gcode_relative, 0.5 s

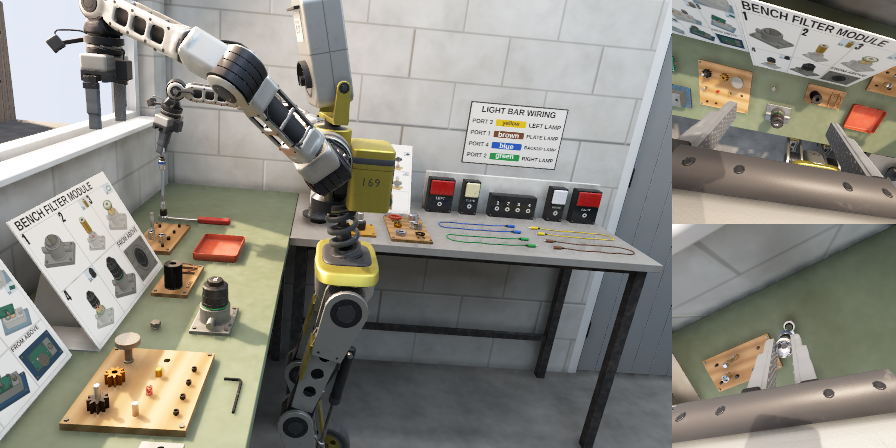R 599 -391 255, 27 -5 -96, -19 -98 0, 18. L 485 297 449, 0 0 -100, 0 -100 0, 110. Base. Camera 68 1300 605, -5 -95 -32, -100 2 9

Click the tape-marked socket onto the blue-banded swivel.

T1 G91 G1 X0.4 Y0.5 Z-13.0 A0.0 B0.0 C0.0 S0.0
